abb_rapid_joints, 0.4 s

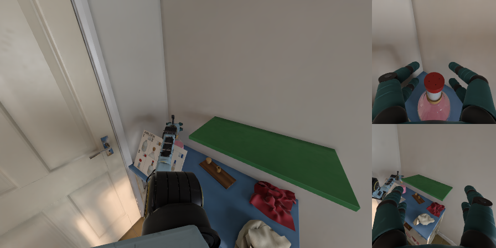R joints 50 30 6 130 99 -81 83, 374 -100 665, 30 95 -11, 95 -28 15, 112, tips 19 -66 131, 19 66 131, -19 66 131, -19 -66 131. L joints -14 34 79 77 15 -36 96, 141 908 309, 20 92 -33, 98 -21 0, 54, tips 19 35 131, 19 -35 131, -19 -39 132, -19 39 132. Torso joints 794. Base. Head 79 28. Camera 69 91 762, 17 87 -47, 98 -19 0
T_ROB_R: MoveAbsJ [49.9,29.9,5.8,129.8,99.1,-81.4,83.2], vmax, fine, tool0;
T_ROB_R: g_MoveTo 111.7;
T_ROB_R: Set_thumb [18.6,-65.8,131.2];
T_ROB_R: Set_index [18.6,65.7,131.2];
T_ROB_R: Set_middle [-18.6,65.7,131.2];
T_ROB_R: Set_ring [-18.6,-65.7,131.2];
T_ROB_L: MoveAbsJ [-13.8,34.4,79.4,76.7,14.9,-36.5,95.6], vmax, fine, tool0;
T_ROB_L: g_MoveTo 54.2;
T_ROB_L: Set_thumb [18.6,35.2,131.3];
T_ROB_L: Set_index [18.6,-35.1,131.3];
T_ROB_L: Set_middle [-18.6,-39.3,131.7];
T_ROB_L: Set_ring [-18.6,39.2,131.7];
Set_torso [794.1];
Set_base [0.0,0.0,0.0];
Set_head [79.2,28.2];

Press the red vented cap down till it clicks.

T_ROB_L: MoveAbsJ [-13.6,35.7,79.9,77.5,14.7,-40.3,96.3], vmax, fine, tool0;
T_ROB_L: g_MoveTo 46.3;
T_ROB_L: Set_thumb [18.6,29.2,131.2];
T_ROB_L: Set_index [18.6,-29.2,131.3];
T_ROB_L: Set_middle [-18.6,-30.6,130.7];
T_ROB_L: Set_ring [-18.6,30.9,130.8];
Set_base [0.1,-0.1,0.0];
